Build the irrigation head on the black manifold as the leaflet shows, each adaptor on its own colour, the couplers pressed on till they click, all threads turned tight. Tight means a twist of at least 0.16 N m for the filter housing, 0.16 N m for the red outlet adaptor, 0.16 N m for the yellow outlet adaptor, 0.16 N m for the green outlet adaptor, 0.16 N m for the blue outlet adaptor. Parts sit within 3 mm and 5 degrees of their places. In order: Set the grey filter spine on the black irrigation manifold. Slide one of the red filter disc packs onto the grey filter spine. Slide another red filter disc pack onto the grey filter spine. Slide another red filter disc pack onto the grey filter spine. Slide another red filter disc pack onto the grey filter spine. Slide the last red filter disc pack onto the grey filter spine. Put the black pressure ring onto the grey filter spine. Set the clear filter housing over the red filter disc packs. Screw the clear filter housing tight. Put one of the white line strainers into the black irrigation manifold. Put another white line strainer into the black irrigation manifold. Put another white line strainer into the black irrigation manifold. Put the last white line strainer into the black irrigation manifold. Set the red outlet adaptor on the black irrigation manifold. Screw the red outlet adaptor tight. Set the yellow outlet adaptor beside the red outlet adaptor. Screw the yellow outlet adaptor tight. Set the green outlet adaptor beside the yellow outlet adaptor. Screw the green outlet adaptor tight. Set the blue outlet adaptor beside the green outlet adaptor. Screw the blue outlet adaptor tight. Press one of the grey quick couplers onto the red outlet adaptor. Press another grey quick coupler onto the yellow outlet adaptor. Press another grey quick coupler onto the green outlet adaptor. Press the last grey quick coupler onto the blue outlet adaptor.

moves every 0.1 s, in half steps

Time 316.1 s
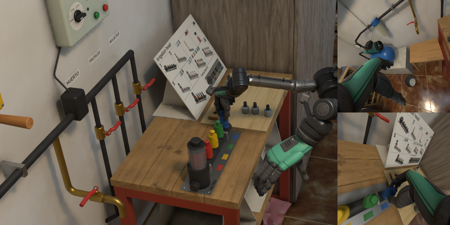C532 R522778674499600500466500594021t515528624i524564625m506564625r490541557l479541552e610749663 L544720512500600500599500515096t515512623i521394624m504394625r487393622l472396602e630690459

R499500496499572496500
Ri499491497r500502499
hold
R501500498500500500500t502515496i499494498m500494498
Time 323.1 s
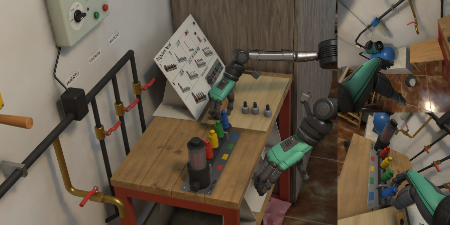C532 R522778674502600502425503434032t515523624i524570626m506570625r490540565l478539558e621735692 L544720512500600500599500515096t515512623i521394624m504394625r487393622l472396602e630690459

R497498501499382502500
R500498500497386503500
R500496500497424501500
R500496500498468499500
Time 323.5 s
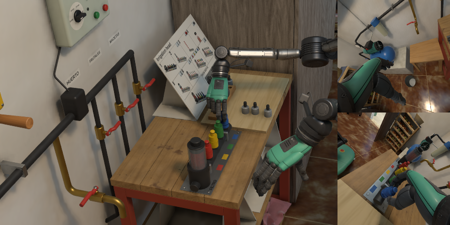C532 R521778674500600500481500402032t515523624i524570626m506570625r490540566l479539560e604729688 L543721512500600500599500515096t515512623i521394624m504394625r487393622l472396602e630690459

hold
hold
R502500501500504500500t500501500i500497499m500499500
R500500500500508500500t500507500i500494499m500493500
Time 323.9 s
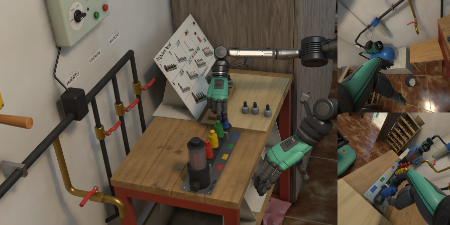C532 R522778674500600500480500402030t515524624i524569625m506570625r490540566l479539560e603728687 L544720512500600500599500515096t515512623i521394624m504394625r487393622l472396602e630690459

R500500500500514500500t500510500i500495500m500490500
R500498500500524500500t500503500i500501500m501496500
R501500503498558499500t501502499i499499499m500500499
R501500503498594499500t502510497i499495498m500496497r500501498l500500498
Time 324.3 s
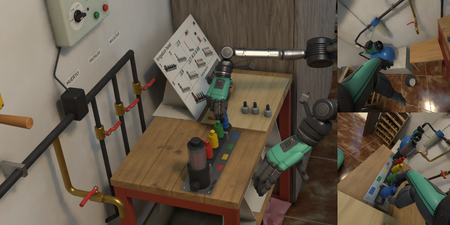C532 R521778674501600500452501412025t514527624i524568625m506566625r490540566l479539560e609731690 L543721512500600500599500515096t515512623i521394624m504394625r487393622l472396602e630690459

R504500501498612499500t503516495i499491498m500493497r500500497l501500497
R503498499497616501500t503516495i499491498m500492497e581530516
R501498496496616501500t503517495i498490498m500491497r500500497l501501497
R501498496496614501500t503518495i498489498r500500497
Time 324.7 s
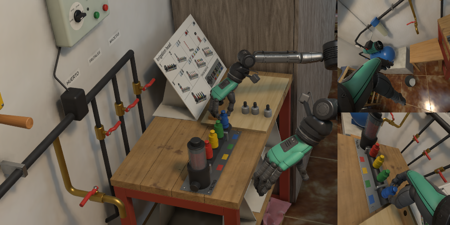C532 R522778675501600500403501476022t514529624i524567625m507565625r490540562l479540556e625737693 L544720512500600500599500515096t515512623i521394624m504394625r487393622l472396602e630690459

R499498496497614501500m499491497l500500498
R499500496500616500500i499490497r500500497l500500498
R499500496500618500500
R499500497498620499500t504519494r500501497l500501498
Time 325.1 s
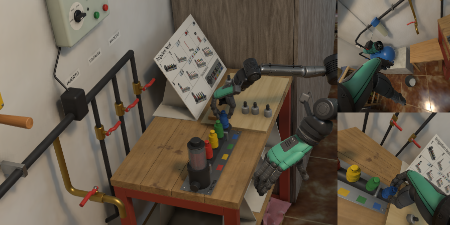C532 R522778674500600499416500555022t514529624i524566625m506565625r491540559l479540553e624746683 L544720512500600500599500515096t515512623i521394624m504394625r487393622l472396602e630690459

R499500497498620499500
R499500497501618498500
R499500497501618498500t505519494r499501499l500501498
R499500497499614497500
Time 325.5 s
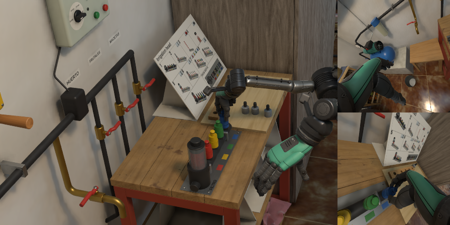C532 R522778674499600499474500597022t514528624i524565625m506565624r490541557l479541552e610749664 L544720512500600500599500515096t515512623i521394624m504394625r487393622l472396602e630690459

R499500496501578498500
Rt505520494r500502499
R499500497501506498500
hold
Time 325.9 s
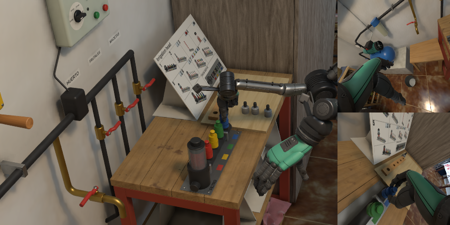C532 R522778674500600500508500600022t515529624i524566625m506565624r490543556l478542551e602747657 L544720512500600500599500515096t515512623i521394624m504394625r487393622l472396602e630690459

hold
R498500499500498500500t503515496i498492498m500494498
R498500499500494500500t501506498i499497499m500498499
R500500500500488500500t500499500i500501500m500501500
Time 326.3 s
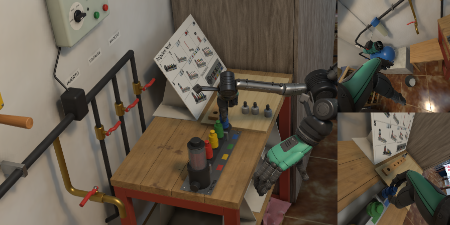C532 R522778673500600500506500600023t515528624i524567625m506566625r490543556l478542551e603747657 L544720512500600500599500515096t515512623i521394624m504394625r487393622l472396602e630690459

R500500500500476500500t500499500
R499500502498442499500t500498500i500501500m500501500
R499500502498406499500t500498500i500502500m500502500e567514570
R501498503500386500500t500498500m500502500
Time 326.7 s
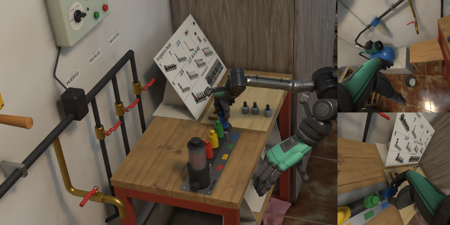C532 R522778674501600499468501595027t515526624i524569625m506567625r490543556l478542551e610749665 L543721512500600500599500515096t515512623i521394624m504394625r487393622l472396602e630690459

R501498503500382500500i500501500
R499498502498382499500t500499500r500500501
R499498502500382500500t500499500m500501500r500499502l500499501
R499496502499382502500t500498500r500498506l500498505
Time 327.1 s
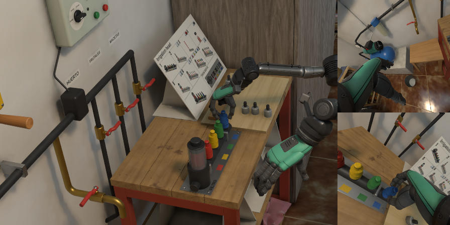C532 R522779674504600500405504530030t515525624i524570625m506569625r490542557l478541551e623746682 L544720512500600500599500515096t515512623i521394624m504394625r487393622l472396602e630690459

R499496502499382502500m501501500r500499504l500499504
R499498504499384502500r500499507l501499506
R499498504499384504500r500499505
R499498504499384504500m500501500r500498503l501499504
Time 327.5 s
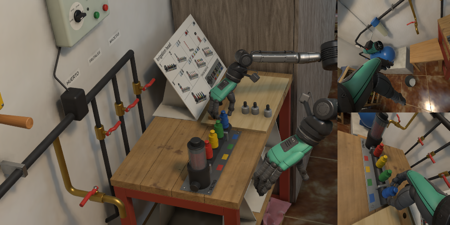C532 R522778674503600502414504449031t515523624i524570625m506570625r490540565l479539558e623737692 L544720512500600500599500515096t515512623i521394624m504394625r487393622l472396602e630690459

R499498504499384504500i500501500r500500502l500500502
R497498501499382504500r500500501l500500501
R498498499497390503500
R500496500497428501500
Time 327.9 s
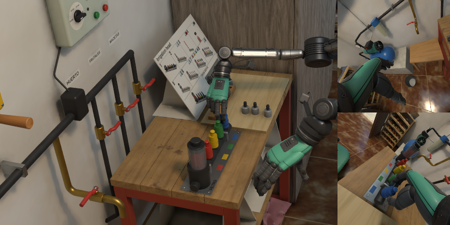C532 R521778674499600500476500403032t515523624i524571625m506570625r490540566l479539559e607730689 L544720512500600500599500515096t515512623i521394624m504394625r487393622l472396602e630690459

hold
hold
hold
R500498500500504500500t500501500i500498500m500498500
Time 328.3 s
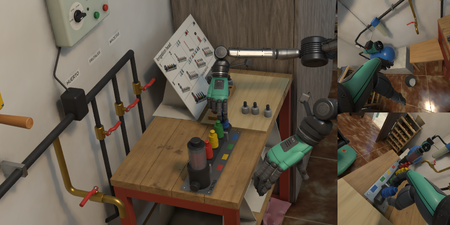C532 R522778674500600500481500402032t515523624i524571625m506570625r490540566l479539559e604728687 L544720512500600500599500515096t515512623i521394624m504394625r487393622l472396602e630690459

R498500499500506500500t500507500i500492500m500492500
R500500500498512499500t501501500i500499500m500500501
R500500500498524499500t501507499i499497499m500498499r500500499l500500499
R502500501499558497500t502514496i499495498m500496497r500500497l500500497
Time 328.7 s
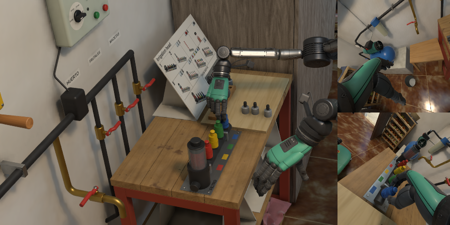C532 R521778674500600500467500406025t515527624i524568625m506567625r490540566l479539559e606730688 L544721512500600500599500515096t515512623i521394624m504394625r487393622l472396602e630690459

R502500501498594499500t502519494i499491497m500491496l501500497
R503500499498612499500m500493498r500500497e595534527
R503498497497616501500t503517495i498489497m499492498r500500497l501501498
R501498496497616501500l500500498
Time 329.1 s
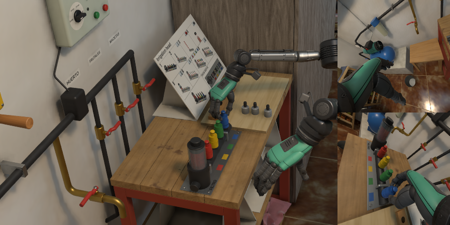C532 R522779675501600500410501456022t513530623i524567625m506566624r490540562l479540555e623736693 L544720512500600500599500515096t515512623i521394624m504394625r487393622l472396602e630690459

R501498496497614501500r500500497l500500498e537534479
R499498496497614501500t505517495r500500497l500500498
R499500496498616499500
R499500496498618499500i499490498r500501498l500501498
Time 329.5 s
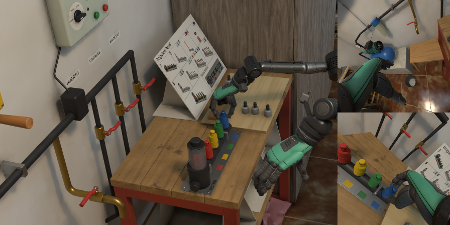C532 R522779674500600499407501536022t514529623i523567625m506565624r490540559l479540553e627744686 L544720512500600500599500515096t515512623i521394624m504394625r487393622l472396602e630690459

R499500496500618500500
R499500497501618498500
R497500497499618497500r499501498l500501499
R497500497499620497500
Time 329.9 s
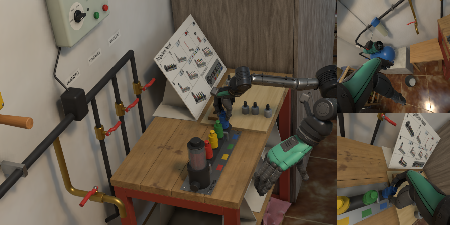C532 R522779674499600499464501593022t514529623i524566625m506564624r490541557l478541552e615750668 L544720512500600500599500515096t515512623i521394624m504394625r487393622l472396602e630690459

R497500497499614497500e411476420
R499500496501576496500t505519494m500495498r500502499
R499500497501532496500
hold
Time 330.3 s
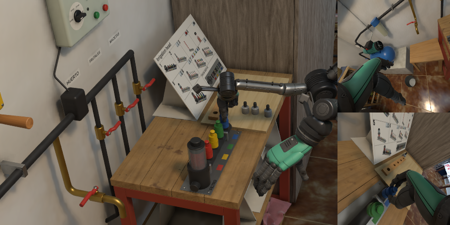C532 R522779674500600500508500600021t514529623i524566625m506564624r490543556l478542551e603746658 L544721512500600500599500515096t515512623i521394624m504394625r487393622l472396602e630690459

hold
R498500499500498500500t504515496i499492498m500495498
R498500499500494500500t501506499i500497499m500498499
R498500499500488500500t500499500i500501500m500501500
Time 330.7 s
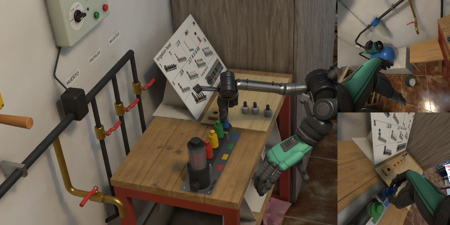C532 R522778674500600500506500600023t514528624i524567625m506565624r490543556l478542551e603747658 L544720512500600500599500515096t515512623i521394624m504394625r487393622l472396602e630690459

R498500499500476500500t500499500i500501500m500501500
R499500502498442499500t500498500i500502500m500502500
R499500502498408499500t500498500m500502500
R499498502498390499500i500501500
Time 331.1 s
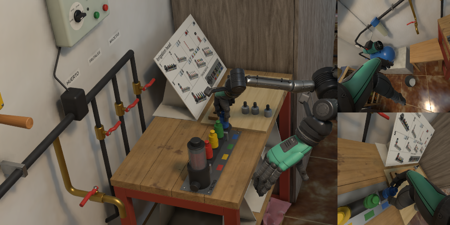C532 R521779674501600499460502591028t514526624i524569625m505568624r490543556l478542551e611749665 L544721512500600500599500515096t515512623i521394624m504394625r487393622l472396602e630690459

R501498503498386499500e570494586
R501498503500386500500m500501500r500499501l500499501
R500498500500386500500t501499500r500499502l500499504
R500498500500386500500i500501500m501502501r500498506l500499503
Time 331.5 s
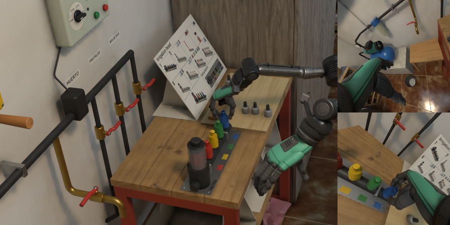C532 R522779674504600499406504533029t514525624i524569625m505569624r490542557l478540553e623746681 L544720512500600500599500515096t515512623i521394624m504394625r487393622l472396602e630690459

R499496502501386503500t501498501r500499504l501498503
R499498504501386503500r500497504l501499504
R499498504499386504500r500498503l501499504
R499498504499386504500r500499503
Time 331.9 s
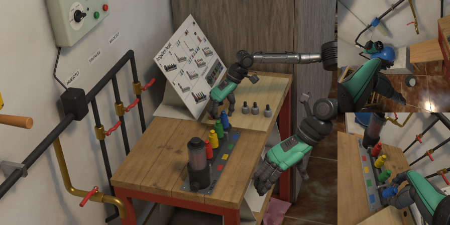C532 R522779674503600502411504454032t515523625i524570625m506570625r490539563l479539558e624737692 L544720512500600500599500515096t515512623i521394624m504394625r487393622l472396602e630690459

R499498504499386504500l500500502
R499498502497386503500r500500502
R500498500495394502500r500500502
R498498499497430501500r500501501
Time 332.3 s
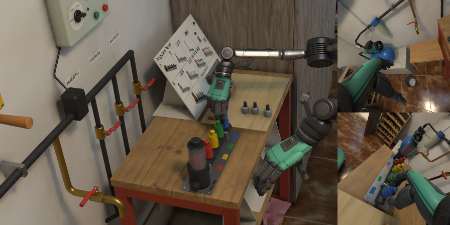C532 R521779674500600500468500405032t515523625i524570625m506570625r490539565l478539559e609731690 L544720512500600500599500515096t515512623i521394624m504394625r487393622l472396602e630690459

Rr500501501
R503498499
hold
hold
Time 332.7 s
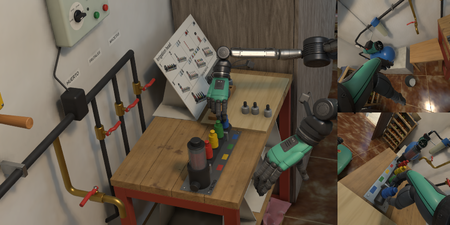C532 R522778674500600500473500404032t515523625i524570625m506570625r490540566l478539559e606729688 L544720512500600500599500515096t515512623i521394624m504394625r487393622l472396602e630690459

R500500500500504500500t500504500i500497500m500497500
R500500500500508500500t500506500i500492500m500495500
R500500500498512499500t500506500i500495500m500495500
R500498500498522499500t500501500i500495500m500495500
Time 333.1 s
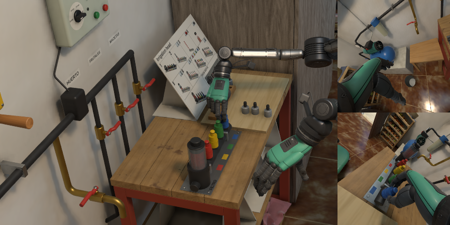C532 R521778674500600500467500406025t515526625i524566626m506566626r490540566l478539559e607730689 L544720512500600500599500515096t515512623i521394624m504394625r487393622l472396602e630690459

R502498501498548499500t501511497i499496499m500496498r500500499l500500499
R502500501500576500500t503523493i498490497m499491496r500500497l501500497
R502500501498590499500t505532488i498486495m499487494e574528519
R500498500497592501500t505529489i498486495r500500497
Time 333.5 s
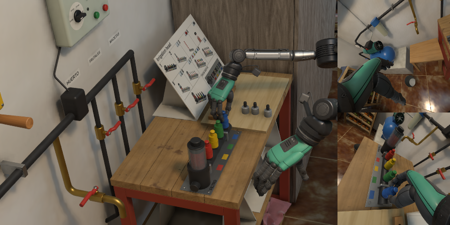C532 R522779674501600500423501436021t514529624i524565625m506566625r490540563l479539557e619734693 L544720512500600500599500515096t515512623i521394624m504394625r487393622l472396602e630690459

R500496500497594501500t505529489i498485495m500485494r500500497l501501498
R500496500497590501500i497485495l501500498
R498496499497576501500r500500497l500500498
R499496497498558499500r500500497l500500498
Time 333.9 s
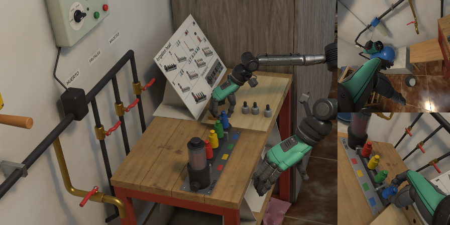C532 R522779674500600500401500489021t514529624i524565625m507565625r490540560l479539554e627738693 L544720512500600500599500515096t515512623i521394624m504394625r487393622l472396602e630690459

R500496500498550499500e501524473
R500498500498548499500r500501497l500501498
R501498498500546500500
R501496498500546500500
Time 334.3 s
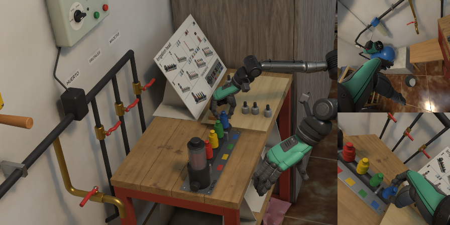C532 R522779674500600500403500522021t514529624i524565625m507565625r490541557l479540552e627743687 L544720512500600500599500515096t515512623i521394624m504394625r487393622l472396602e630690459

R500498500500546500500t504526491i498487496m499487495r499501499l500501499
R500498500500546500500t505528489i498486495m499486494
R500498500500546500500t505530488i497485495r499501499
R500498500500548500500r500502499l500501499
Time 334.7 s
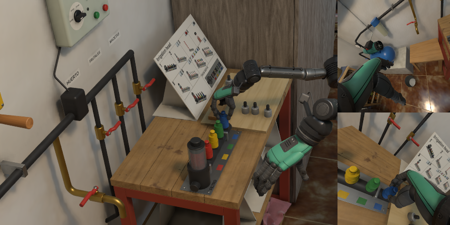C532 R522779674500600500415500553021t514529624i524564625m507565625r490542556l478541551e624747680 L544720512500600500599500515096t515512623i521394624m504394625r487393622l472396602e630690459

R500498500498548499500
R500498500499546497500
R500498500501546498500
R502498501500546500500
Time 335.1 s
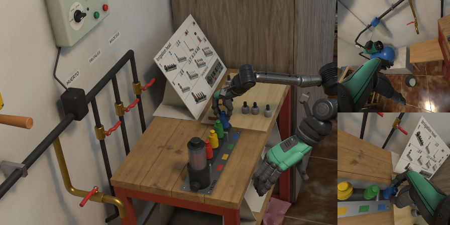C532 R521779674500600500438500578020t511529624i524564625m507566625r490543556l478542551e619749673 L543721512500600500599500515096t515512623i521394624m504394625r487393622l472396602e630690459

R502498501500536500500t510530488i498487495m498484493
R504498501501524498500
R504498501501516498500
R504498501498516499500t512529488
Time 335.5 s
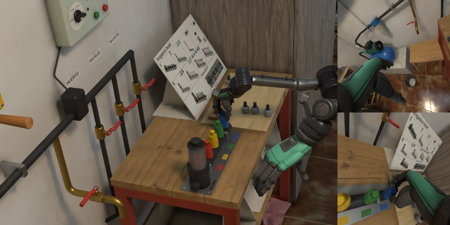C532 R521779674500600500451500587020t510530624i525563625m506566625r490543556l478542551e615750669 L543721512500600500599500515096t515512623i521394624m504394625r487393622l472396602e630690459

R502498501498516499500
R502498501500498500500t513529489i497486496
hold
R502498501
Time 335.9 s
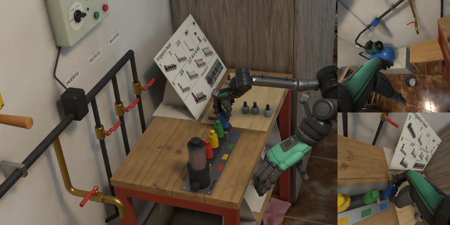C532 R522779674500600500452500588019t512530624i526563625m506565625r490543556l478542551e615750668 L544720512500600500599500515096t515512623i521394624m504394625r487393622l472396602e630690459

Rt513529488i496486494m500485494
hold
R500498500500502500500
R500498500500514500500
R500496500498528499500
R500496500498526499500
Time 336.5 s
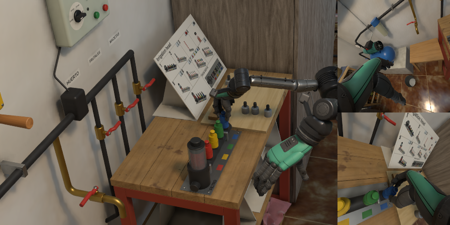C532 R522779674500600500459500591019t512530624i525564625m506565625r490543556l478542551e613750666 L544720512500600500599500515096t515512623i521394624m504394625r487393622l472396602e630690459

Rt514529488i496485495
hold
hold
hold
hold
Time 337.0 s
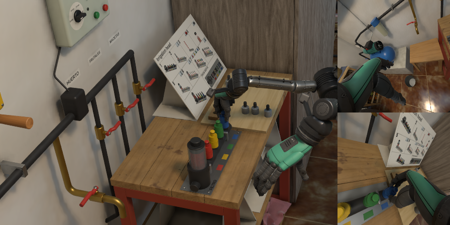C532 R522779674500600500464500593020t512530624i525564625m506565625r490543556l478542551e612750665 L544720512500600500599500515096t515512623i521394624m504394625r487393622l472396602e630690459

R500494500t515530488
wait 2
R500494500500498500500t509517495i497491497m500491497
R502494501500494500500t501502500i500499500m500499500
R502494501500490500500t499499500i500501500m500501500
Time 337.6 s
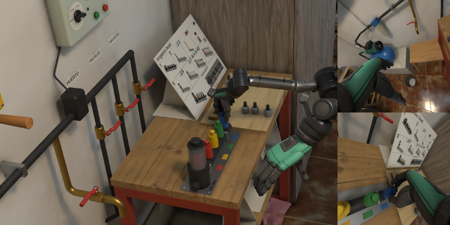C532 R522779674500600500460500592022t513528625i526564625m506566626r490543556l478542551e613750666 L543720512500600500599500515096t515512623i521394624m504394625r487393622l472396602e630690459

R502494501500482500500t500499500i500502500m500501500
R502496501500456500500t500499499i500502499m500502499
R502498501500430500500t500499499i500502499m500502499
R502500501502418501500t501495500i499505500m500505500r500499502l500499501
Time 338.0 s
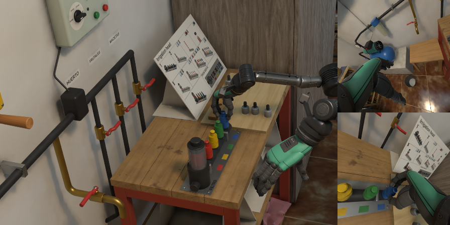C532 R522778674500600500431500572027t512526624i526567625m506569625r490543556l478542551e618750672 L544721512500600500599500515096t515512623i521394624m504394625r487393622l472396602e630690459

R502500501502414501500t502495500m500504500r500498506l501498505e547480567
R500500500502414501500t502498500i498502500m500501500r500499504l500498504
R499498502499420502500i499500500m500499500r500497504l501498506
R502500501499448502500t501501500r500498504
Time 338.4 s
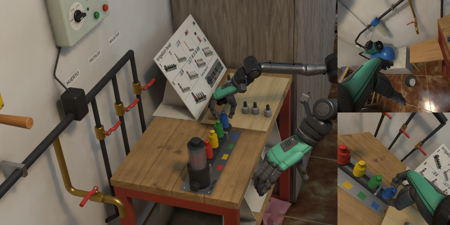C532 R521778674500600501403500523033t514523624i524571625m506571625r490540561l478539556e626745684 L544720512500600500599500515096t515512623i521394624m504394625r487393622l472396602e630690459

R502500501l501499504
R502500501498496499500
R500500500r500500502
hold
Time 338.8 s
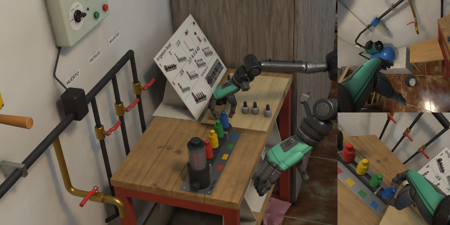C532 R521778674500600500402500519032t515523624i524570625m506571625r490539565l479539559e627744686 L544720512500600500599500515096t515512623i521394624m504394625r487393622l472396602e630690459

Rr500501501
Rr500501501
R502502501
R502504501
hold
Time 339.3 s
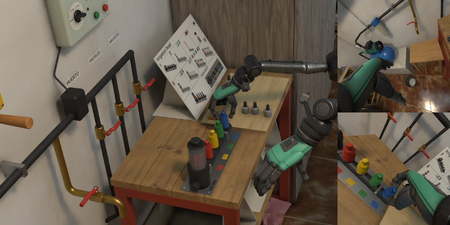C532 R522779674500600500402500519032t515523624i524570625m506571625r490540566l479539559e627744686 L544720512500600500599500515096t515512623i521394624m504394625r487393622l472396602e630690459

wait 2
R500500500500502500500t500505500i500496500m500495500
R500500500500506500500t500510500i500490500m500490500
R500500500500512500500t500503500i499499500m500499500
R501498498500518500500t501511497i499496499m500496498r500500498l500501498
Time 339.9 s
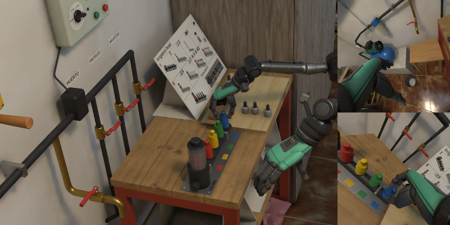C532 R522779674500600500403500523024t515527625i524566626m506566626r490540566l479539559e627745685 L544720512500600500599500515096t515512623i521394624m504394625r487393622l472396602e630690459

R501500498500528500500t503522492i498491497m500491495r500500497
R500500500500538500500t504527490i498487496m500487494l501500497
R500498500500542500500t504525491r500500497l501500497
R500498500500544500500t506526491i498487496m499485495r500500497
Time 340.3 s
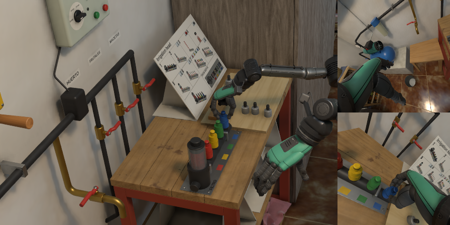C532 R522779674500600500411500545021t511530623i524566625m507566624r490540563l479539556e625747680 L544720512500600500599500515096t515512623i521394624m504394625r487393622l472396602e630690459

R499498502500544500500t508526490r500500497l500500498
R499498502500542500500r500500497l500500498
R502498501500532500500t512527490l500501498
R500496500500522500500r500501497l500501498
